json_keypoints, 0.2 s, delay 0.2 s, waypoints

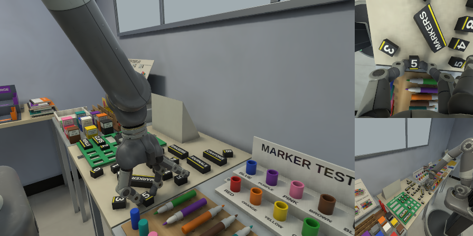R 409 -19 882, 8 0 -100, 100 -3 8, 24, tips 0 -24 176, 30 125 157, 0 23 178, -30 123 159. Base. Camera 152 -437 1253, 64 70 -32, 73 -68 -3
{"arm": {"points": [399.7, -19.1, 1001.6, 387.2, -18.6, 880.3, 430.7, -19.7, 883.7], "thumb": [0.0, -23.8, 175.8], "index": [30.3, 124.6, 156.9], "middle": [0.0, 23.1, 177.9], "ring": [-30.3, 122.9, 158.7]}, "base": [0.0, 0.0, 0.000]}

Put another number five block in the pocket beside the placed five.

{"arm": {"points": [400.4, -17.5, 1017.3, 395.7, -17.4, 896.5, 423.7, -18.0, 898.7], "thumb": [0.0, -19.2, 174.1], "index": [30.3, 116.7, 163.6], "middle": [0.0, 14.3, 175.2], "ring": [-30.3, 113.2, 166.2]}}
